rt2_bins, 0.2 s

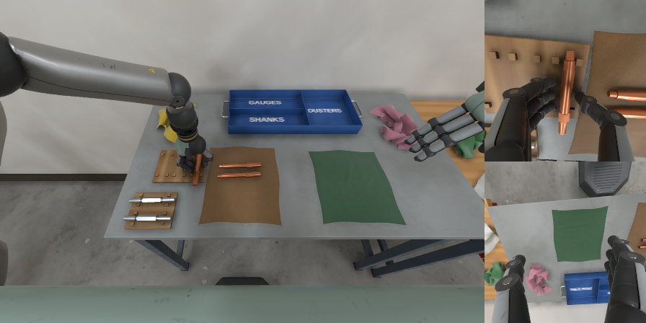R 405 -445 288, 0 0 -100, 0 100 0, 126, tips 0 -75 145, 23 74 147, 0 74 147, -23 74 147. L 542 157 28, 0 0 -100, 1 -100 0, 30, tips 0 24 145, 23 -23 146, 0 -23 147, -23 -23 146. Base. Head 0 54. Camera 128 -2 625, 58 0 -81, 0 -100 0

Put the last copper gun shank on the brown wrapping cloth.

0 128 128 128 128 128 128 0 128 128 128 128 128 128 128 128 128 128 128 128 128 128 128 128 128 128 203 128 126 128 128 130 128 128 130 128 128 129 128 128 128 128 128 128
